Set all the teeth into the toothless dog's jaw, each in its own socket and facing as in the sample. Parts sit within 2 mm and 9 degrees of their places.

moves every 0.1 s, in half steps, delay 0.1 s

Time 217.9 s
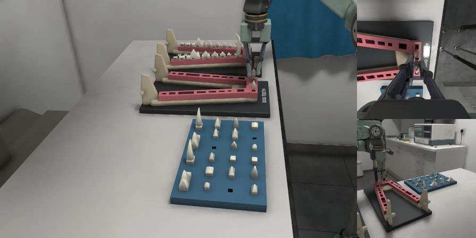C531 R552609496501600500598499481012e614557560

R500528500
R500518500
R500512500
R500512500
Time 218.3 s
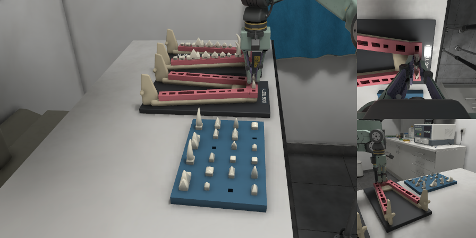C531 R553613495500600500598500481012e614559561

R500508500
hold
R500502500
hold
R500500500
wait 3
R500500500500500500510
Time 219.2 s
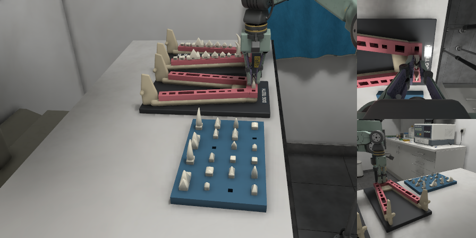C531 R553614495500600500598500481012e614559561

hold
hold
hold
hold
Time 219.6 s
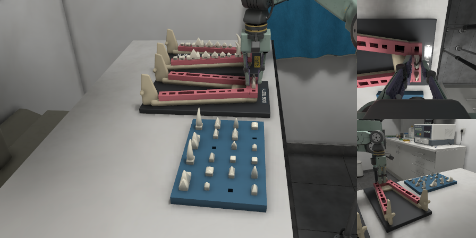C531 R553614495500600500598500481023e614559561

R500482498
R498458496
R489440472
R478436439
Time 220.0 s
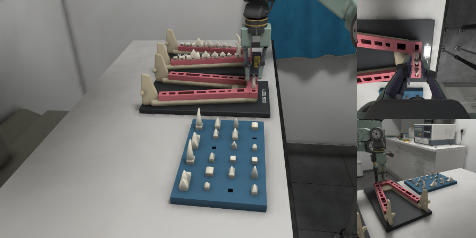C531 R552607493500600500598500481023e612555560

R468450407
R461472388
R457494378
R457508372
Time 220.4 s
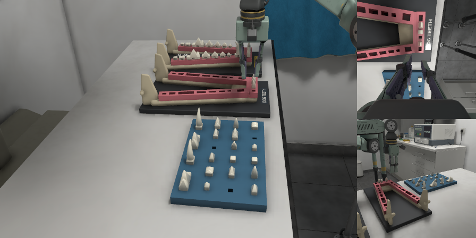C531 R544599471501600501598500481023e590545549

R457518372
R457524376
R455530374
R457538376
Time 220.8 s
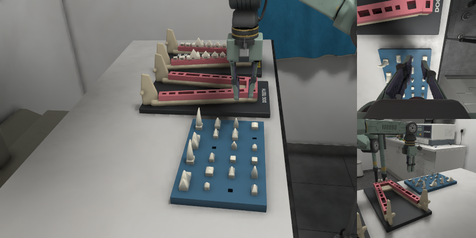C531 R535604445501600501598499481023e567542529

R460542390
R470542411
R477538437
R486534459
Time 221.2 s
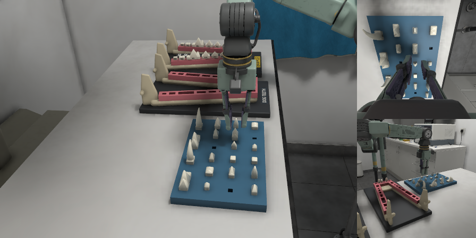C531 R529612426501600501598499481023e554545512

R491522480
hold
hold
hold
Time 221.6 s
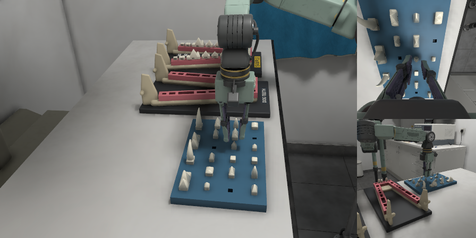C531 R528615423500600500598500481023e552546510

hold
R500520502
R500536502
R500540500
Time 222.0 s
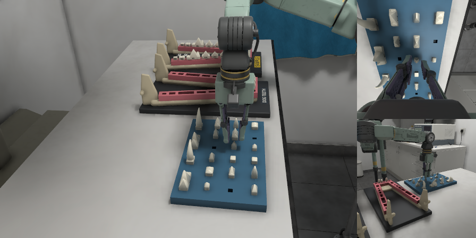C531 R528618423500600500598500481023e552548510

R500528500
R500518500
R500512500500500500486
hold
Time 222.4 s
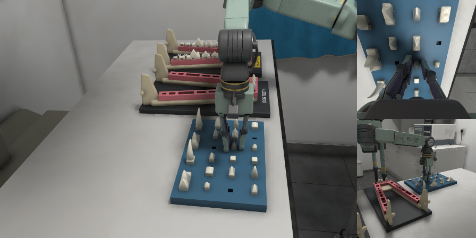C531 R528623423500600500598500481021e551550510

hold
hold
hold
hold
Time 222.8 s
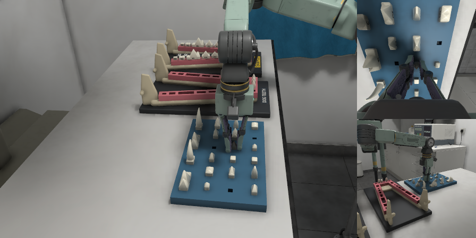C531 R528623423500600500598500481012e551550510

R500496500500500500496
R500484500
R500468500
R502444504
R503426514
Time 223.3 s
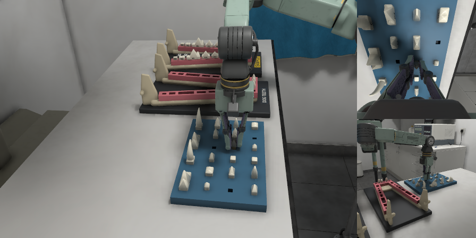C531 R528618423500600500598500481012e552547510

R514422545e532472543
R529434577e539504572
R536450602e552518592
R538466610
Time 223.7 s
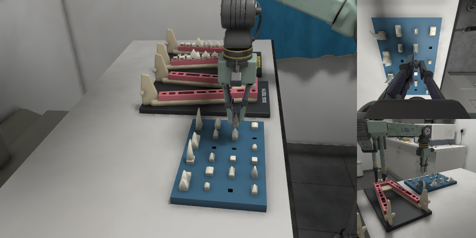C531 R532603434499600500598501481012e560546523

R539478612
R541484612
R541490614e597506586
R541496616e607506580
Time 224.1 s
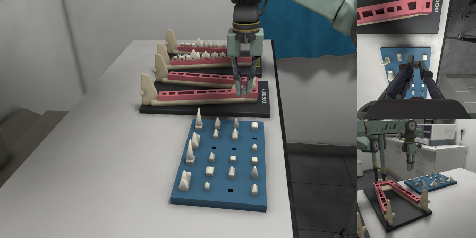C531 R540599457499600500598500481012e578547542

R541502614
R541508612
R536514602
R531516585
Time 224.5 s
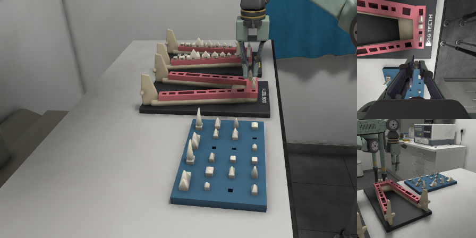C531 R548599480500600500598500481012e601552556

R522520559
R513522537
R505516516
hold
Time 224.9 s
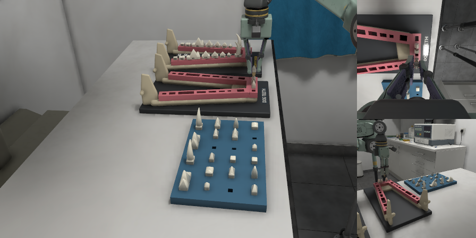C531 R552603491500600500598500481012e610557560

hold
hold
R500518500
R498534500
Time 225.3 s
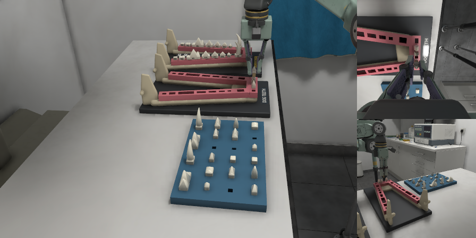C531 R552604492500600500598500481012e610557560

R498540500
R500534500
R502526500
R500518500
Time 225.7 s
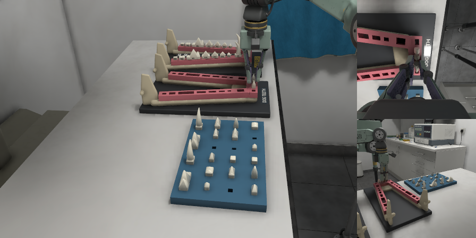C531 R552612492500600500598500481012e610561560

R500514500
R502514500
R502514500
hold
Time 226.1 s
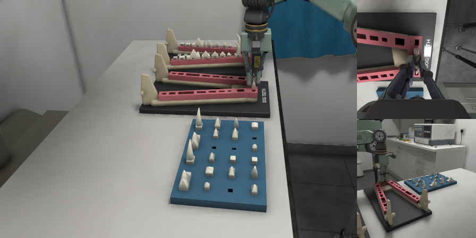C531 R552612492500600501598500481012e610561560

hold
R498504500
R498496500
hold
R498500500
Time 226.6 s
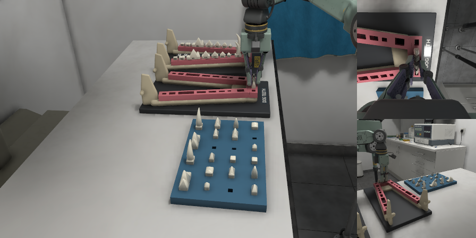C531 R552612492500600500598500481012e610561560

R498506500
R498508500
R500510500
R502510500
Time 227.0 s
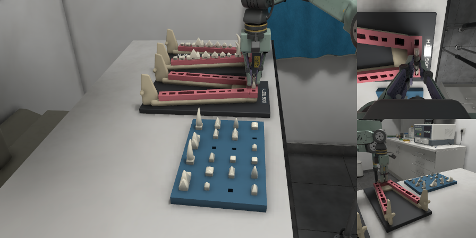C531 R552613492501600500598499481012e610561560

hold
hold
hold
hold
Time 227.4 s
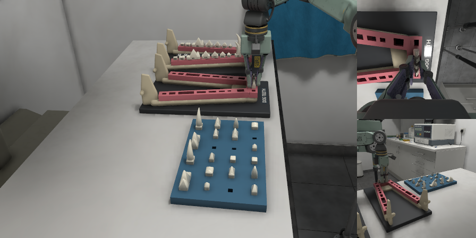C531 R552614492500600500598500481012e610562560

R500500500500500500510
R500500500500500500509
hold
hold
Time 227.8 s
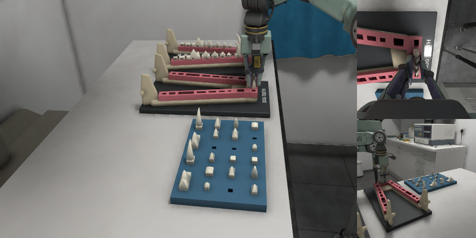C531 R552614492500600500598500481019e610562560

R500490500
R500470498
R494450488
R487434471
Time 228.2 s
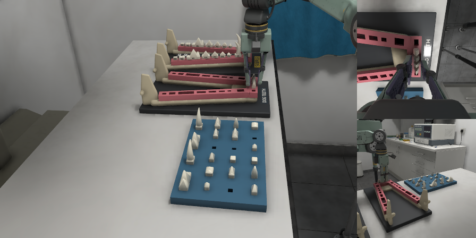C531 R552611492500600500598500481022e610560560

R474440447
R463462418
R458492404
R454512400
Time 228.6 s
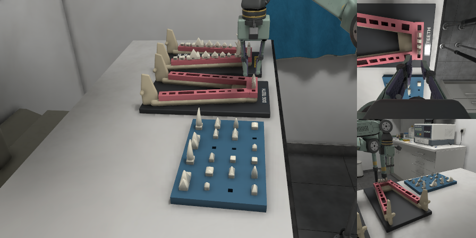C531 R546600478500600500598500481022e592550552

R456526402
R456538400
R460546410
R465548425
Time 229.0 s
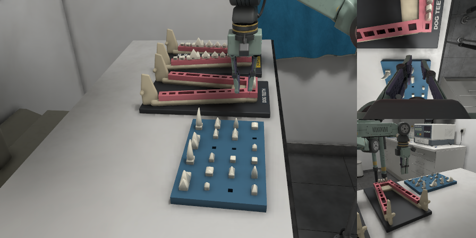C531 R537606458501600501598499481022e573548538

R476544445
R485538467
R491526484
R496512496
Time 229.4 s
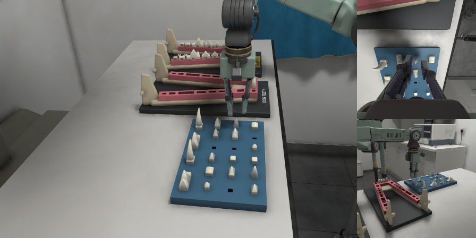C531 R533614448501600501598499481022e565551532

hold
hold
hold
R500518500
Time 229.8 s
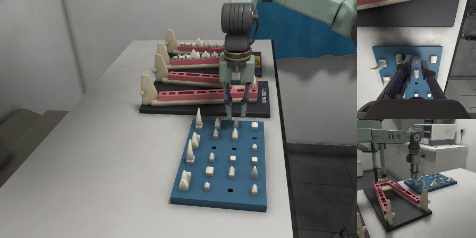C531 R532615448500600500598500481022e565551532

R500536500
R500540500
R500530500
R500518500
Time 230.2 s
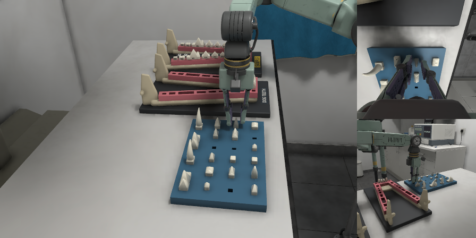C531 R532621448500600500598500481022e564555532

R500510500500500502487
hold
R500502500500500500500
hold
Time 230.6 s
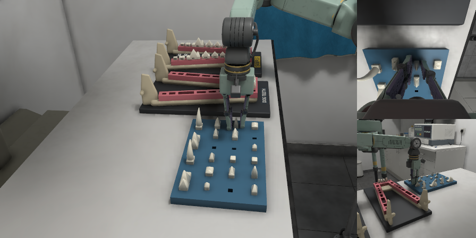C531 R532623448499600500598501481015e564555532

R500500500
hold
R500498500500500500496
R500484500
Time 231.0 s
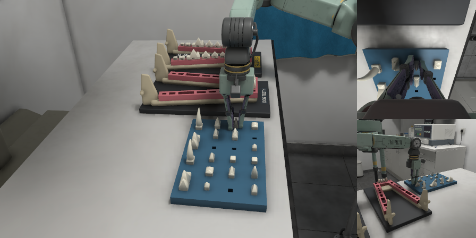C531 R532623448500600500598500481012e564555532

R500466500
R500442500
R504424508
R516430543
